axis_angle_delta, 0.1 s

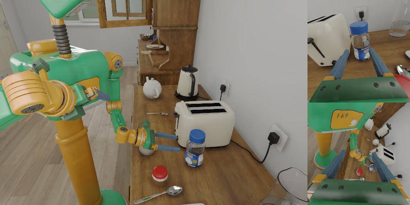R 282 -61 1162, -44 70 -57, 56 71 43, 80. L 398 220 892, 68 68 -26, 69 -72 -5, 60. Camera 692 -283 1419, -56 67 -49, 77 64 1

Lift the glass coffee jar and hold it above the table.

right position: 0.0 0.0 0.0; rotation: -0.47 -0.88 0.06 0.1
left position: 0.0 0.0 0.0; gripper: 8.0
